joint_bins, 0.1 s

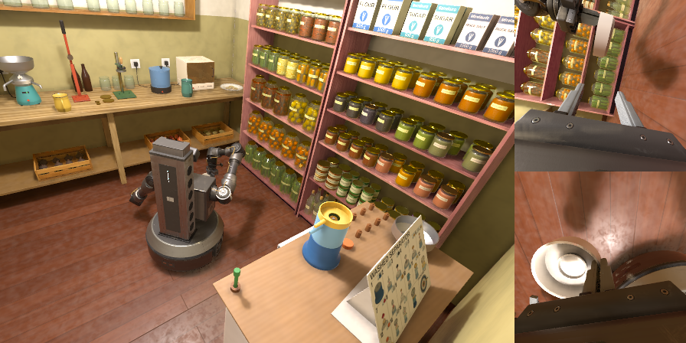R joints 118 1 -112 103 -63 22 42, 465 -17 319, 0 0 -100, -51 -86 0, 4. L joints 5 36 8 112 -57 19 134, 494 238 289, 47 -88 1, 0 -1 -100, 57. Torso joints 33. Base. Camera -1302 -707 1685, 82 14 -55, 24 -97 11

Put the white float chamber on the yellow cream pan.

132 139 130 138 126 129 130 9 128 128 128 128 128 128 128 133 128 128 128 128
